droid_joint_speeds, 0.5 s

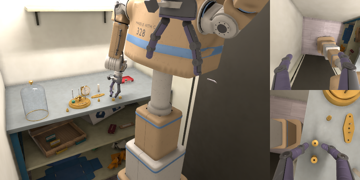R joints 16 0 141 90 -13 -89 -36, -39 -478 849, 26 -1 -97, -3 -100 0, 34, tips 0 -26 146, 0 25 146. L joints 149 37 -123 109 -84 44 -120, 332 309 1368, 0 0 -100, 0 -100 0, 126, tips 0 75 146, 0 -74 147. Torso joints 732. Base. Camera 701 608 1507, -59 -68 -43, -77 64 4

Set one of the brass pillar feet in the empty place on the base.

[-0.05, 0.00, -0.03, -0.18, 0.02, 0.14, 0.01, 0.73, 0.000, 0.000, 0.000, 0.000, 0.000, 0.000, 0.00, 0.00, 0.00, 0.00, 0.00, 0.00, 0.00, 0.00, 0.000, 0.000, 0.000, 0.000, 0.000, 0.000, 0.000, 0.000, 0.000, 0.000]
